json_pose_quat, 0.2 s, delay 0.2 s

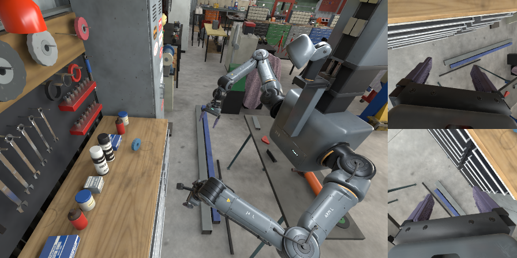R 317 -436 229, 34 21 -92, 73 -68 11, 94. L 550 30 180, 9 -48 -87, -60 -72 34, 94. Base. Camera 726 480 989, -25 -73 -64, -96 26 9
{"right": {"position": [0.317, -0.436, 0.229], "rotation": [0.029, -0.894, -0.399, -0.202], "gripper": 0.094}, "left": {"position": [0.550, 0.030, 0.180], "rotation": [0.223, 0.920, -0.298, 0.124], "gripper": 0.094}, "base": [0.000, 0.000, 0.000]}

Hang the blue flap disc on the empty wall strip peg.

{"right": {"rotation": [0.029, -0.894, -0.399, -0.203]}, "base": [-0.026, -0.052, 0.213]}
